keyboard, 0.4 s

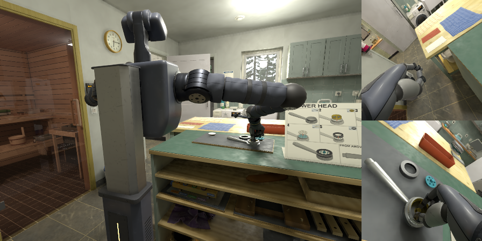R 438 308 1007, 0 100 0, 59 0 81, 1, tips 16 35 125, 16 58 126, 6 44 68, -10 41 61, -21 40 54. L -285 17 1266, 0 100 0, -34 0 -94, 0, tips 33 -78 95, 29 -110 122, 5 -40 64, -10 -38 59, -22 -37 55. Base. Camera 345, -1 16 99, 100 3 0

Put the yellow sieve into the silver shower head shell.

R> z3 thumb 0 -8 0 index -1 7 1
